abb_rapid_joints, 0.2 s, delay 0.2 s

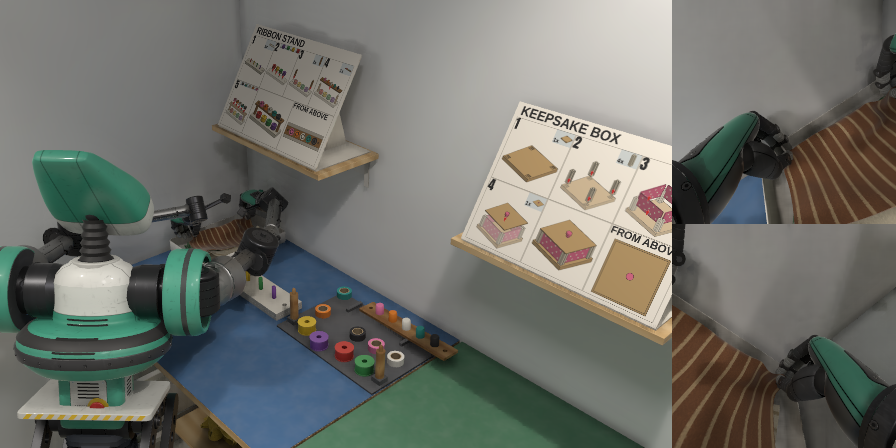R joints 96 25 -66 29 115 -40 -60, 842 -234 56, 40 20 -89, 72 54 44, 0, tips 15 44 123, 20 56 126, 3 54 124, -13 50 122, -28 52 109. L joints 106 -10 -93 51 38 -86 104, 711 -85 61, 29 -1 -96, -77 -59 -23, 0, tips 17 -43 122, 21 -57 125, 4 -54 124, -13 -51 122, -27 -53 109. Torso joints 112. Base. Camera -1283 -538 1165, 88 1 -47, 1 -100 1
T_ROB_R: MoveAbsJ [95.5,25.4,-65.5,29.1,115.0,-39.7,-59.7], vmax, fine, tool0;
T_ROB_R: g_MoveTo 0.0;
T_ROB_R: Set_thumb [15.1,44.0,122.6];
T_ROB_R: Set_index [20.5,56.3,125.5];
T_ROB_R: Set_middle [3.5,54.4,124.4];
T_ROB_R: Set_ring [-12.7,50.0,121.5];
T_ROB_R: Set_little [-27.8,52.2,108.9];
T_ROB_L: MoveAbsJ [106.0,-10.3,-92.7,50.9,38.1,-86.2,104.2], vmax, fine, tool0;
T_ROB_L: g_MoveTo 0.0;
T_ROB_L: Set_thumb [16.8,-43.4,121.9];
T_ROB_L: Set_index [20.7,-57.2,125.1];
T_ROB_L: Set_middle [3.8,-54.1,124.2];
T_ROB_L: Set_ring [-12.7,-51.2,121.8];
T_ROB_L: Set_little [-27.2,-52.9,109.2];
Set_torso [112.4];
Set_base [0.0,0.0,0.0];

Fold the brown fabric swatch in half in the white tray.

T_ROB_R: MoveAbsJ [95.5,24.6,-65.2,27.7,115.2,-39.9,-60.6], vmax, fine, tool0;
T_ROB_R: Set_thumb [16.8,57.3,117.3];
T_ROB_R: Set_index [19.8,44.2,120.7];
T_ROB_R: Set_middle [4.0,51.4,123.4];
T_ROB_R: Set_little [-27.7,52.1,108.9];
T_ROB_L: MoveAbsJ [105.7,-10.8,-93.2,50.3,37.6,-86.3,104.7], vmax, fine, tool0;
T_ROB_L: Set_thumb [16.6,-55.3,116.8];
T_ROB_L: Set_index [20.3,-47.4,121.4];
T_ROB_L: Set_middle [4.2,-50.4,122.5];
T_ROB_L: Set_ring [-12.7,-51.1,121.8];
T_ROB_L: Set_little [-27.1,-52.9,109.2];
Set_base [0.1,0.1,0.0];
